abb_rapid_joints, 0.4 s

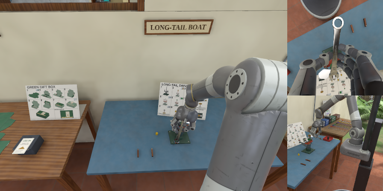R joints 28 21 17 114 -17 52 -86, 538 -89 259, 3 6 -100, 46 89 7, 12, tips 0 -18 175, 30 17 178, 0 16 178, -30 16 178. Torso joints 808. Base. Camera 25 154 928, 78 -2 -63, -3 -100 0
MoveAbsJ [27.5,21.3,17.1,114.0,-16.8,52.0,-85.7], vmax, fine, tool0;
g_MoveTo 11.6;
Set_thumb [0.0,-18.4,175.4];
Set_index [30.3,16.9,177.8];
Set_middle [0.0,16.4,177.7];
Set_ring [-30.3,16.2,177.9];
Set_torso [807.5];
Set_base [0.0,0.0,0.0];

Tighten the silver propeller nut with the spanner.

MoveAbsJ [29.5,24.2,17.5,113.6,-17.3,49.7,-91.7], vmax, fine, tool0;
g_MoveTo 0.0;
Set_thumb [0.0,6.6,163.4];
Set_index [30.3,3.8,172.9];
Set_middle [0.0,2.6,172.2];
Set_ring [-30.3,2.2,172.4];
